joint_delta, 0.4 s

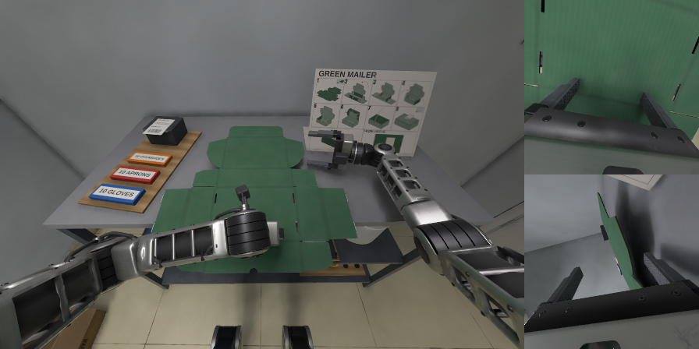R joints 41 24 -17 49 111 -74 1, 602 -169 83, 33 93 -14, -5 -13 -99, 110. L joints 37 17 -74 124 17 -110 80, 332 22 9, 42 0 -91, 1 -100 0, 110. Torso joints 418. Base. Head 0 46. Camera 121 0 452, 70 0 -72, 0 -100 0

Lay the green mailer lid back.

R498494502480500496480500 L498502499497499505499500 B500500500 E501499
